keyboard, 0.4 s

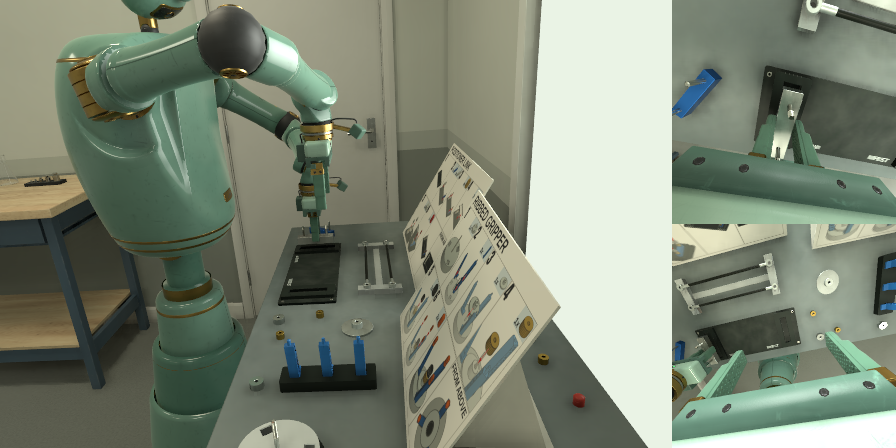R -48 267 950, 0 100 0, -4 0 -100, 110. L -91 457 1219, 0 100 0, -5 0 -100, 23. Base. Camera 508, -3 33 94, 100 8 0

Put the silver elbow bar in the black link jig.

L> d2 f9 x23
